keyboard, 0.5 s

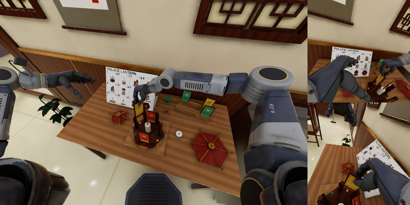R -86 463 384, -26 95 -20, -72 -5 69, 1, tips 16 37 124, 24 53 125, 7 52 126, -10 43 55, -22 42 51. L -319 347 381, 78 62 -11, -15 0 -99, 96, tips 15 12 123, 21 -106 124, 4 -106 125, -13 -107 122, -28 -104 102. Base. Camera 737, 0 77 64, 100 0 0

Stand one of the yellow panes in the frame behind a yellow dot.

R> a3 f75 s3 i1 l1 x1
